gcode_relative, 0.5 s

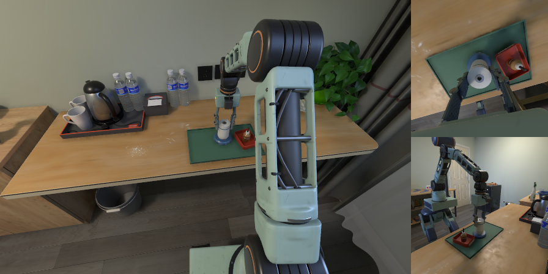R 597 4 104, 0 0 -100, 0 -100 0, 55. Camera 0 130 648, 69 -4 -72, -6 -100 0

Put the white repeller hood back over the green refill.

G91 G1 X-0.1 Y0.2 Z-10.6 A0.0 B0.0 C0.0 S53.5
